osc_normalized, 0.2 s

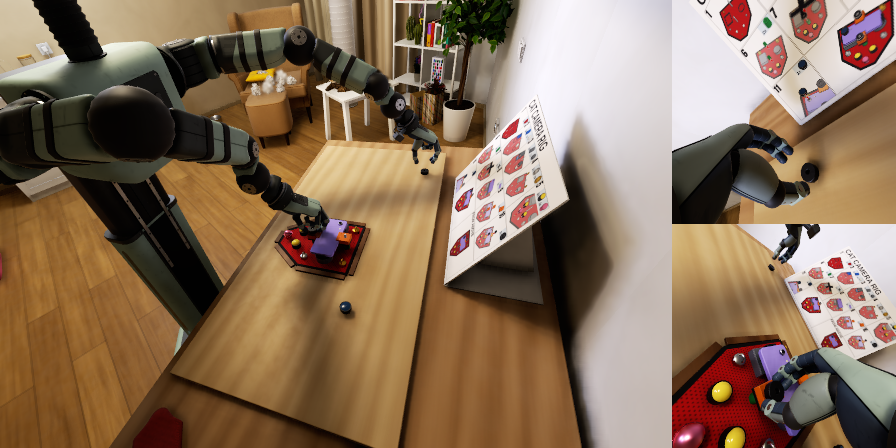R 440 40 69, -1 -1 -100, 90 44 -1, 22, tips 14 22 104, 20 57 106, 5 57 104, -8 35 50. L 667 410 64, 0 0 -100, -94 -34 0, 34, tips 12 -16 105, 20 -63 105, 6 -62 106, -8 -34 55. Base. Camera 743 -467 590, -31 68 -66, 94 32 -11

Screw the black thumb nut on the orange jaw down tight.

[0.002, -0.001, 0.003, 0.006, 0.002, 0.564, 0.36, -0.003, -0.012, 0.001, 0.002, 0.014, -0.002, 0.000, 0.008, 0.000, 0.000, 0.000, 0.000, 0.000, 0.000, 0.000, 0.000, 0.000, 0.000, 0.16, 0.000, 0.000, 0.000, 0.000, 0.000, 0.000, 0.000, 0.000, 0.000, 0.000, 0.000, 0.000, 0.000, 0.000, 0.000]
